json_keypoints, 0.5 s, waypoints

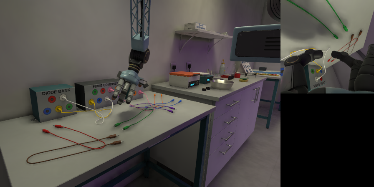R 655 160 85, 1 53 -85, -71 60 37, 23, tips 0 -24 158, 30 124 157, 0 22 160, -30 125 157. Camera 67 702 330, 62 -74 -24, -76 -65 2
{"arm": {"points": [653.6, 96.3, 186.2, 670.4, 147.5, 76.9, 639.5, 173.2, 92.7], "thumb": [0.0, -24.3, 157.7], "index": [30.3, 124.3, 157.2], "middle": [0.0, 22.1, 160.3], "ring": [-30.3, 124.8, 156.9]}}

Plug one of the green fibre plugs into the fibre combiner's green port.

{"arm": {"points": [616.0, 153.8, 155.2, 633.8, 202.4, 44.8, 591.5, 208.5, 49.0], "thumb": [0.0, -24.8, 158.2], "index": [30.3, 124.2, 157.6], "middle": [0.0, 22.4, 160.4], "ring": [-30.3, 124.4, 157.7]}}
